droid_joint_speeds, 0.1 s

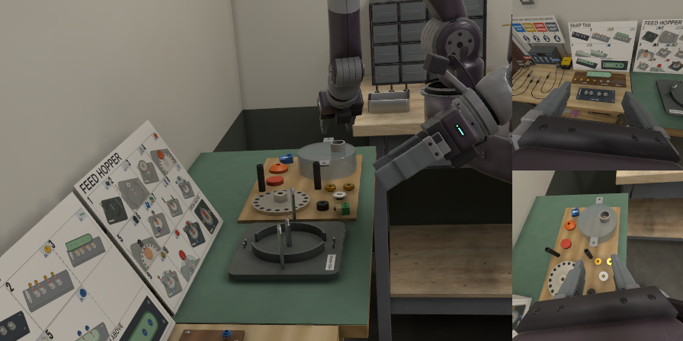R joints 6 16 33 131 -91 43 -1, 270 -364 197, -6 -68 -73, -100 8 0, 48. L joints 52 -2 29 128 102 52 13, 399 349 339, 85 -15 -50, -29 -93 -23, 94. Torso joints 775. Base. Camera 699 1215 678, -13 -93 -33, -98 18 -10

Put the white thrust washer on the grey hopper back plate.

[0.01, 0.55, 0.57, -0.63, -0.53, 0.05, 0.71, 0.49, 0.01, 0.00, 0.00, 0.00, 0.00, 0.01, 0.00, 0.00, 0.001, 0.000, 0.000, 0.00]
